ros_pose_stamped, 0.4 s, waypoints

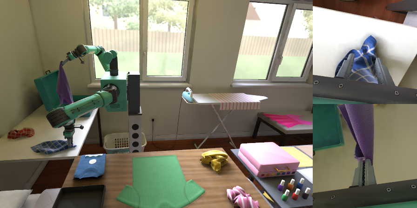R 504 -160 1389, 82 -2 -57, 2 100 0, 2. L 414 234 799, 9 0 -100, 1 100 0, 44. Base. Camera -72 1515 1646, -15 -92 -37, -99 15 4
right_pose: {position: {x: 0.5043, y: -0.1601, z: 1.3891}, orientation: {x: 0.011, y: 0.887, z: -0.004, w: 0.462}}
right_gripper: {position: 0.0025}
left_pose: {position: {x: 0.4140, y: 0.2339, z: 0.7994}, orientation: {x: 0.004, y: 0.999, z: -0.001, w: 0.045}}
left_gripper: {position: 0.0445}
base: {forward: 0.0000, left: 0.0000, turn_left: 0.000}

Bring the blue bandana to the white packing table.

right_pose: {position: {x: 0.5042, y: -0.1601, z: 1.3893}, orientation: {x: 0.013, y: 0.887, z: -0.004, w: 0.462}}
right_gripper: {position: 0.0002}
left_pose: {position: {x: 0.4110, y: 0.2339, z: 0.8191}, orientation: {x: 0.004, y: 0.999, z: -0.001, w: 0.044}}
left_gripper: {position: 0.0548}
base: {forward: 0.0001, left: 0.0000, turn_left: 0.000}
